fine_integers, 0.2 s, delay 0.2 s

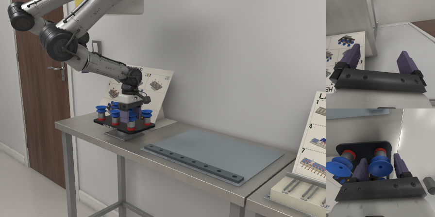R 49 -93 105, 0 0 -100, -91 -41 0, 61. L 24 475 231, 0 0 -100, 0 100 0, 94. Base. Camera -477 -1253 489, 49 83 -26, 86 -50 1
4941,-9322,10513,-26369,17043,60,6107,2435,47461,23133,7,-31411,-2,9400,0,0,0

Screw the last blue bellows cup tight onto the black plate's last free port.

5030,-9371,10417,-29831,9798,9,6107,2439,47459,23129,6,-31411,-2,9400,-1,7,-2
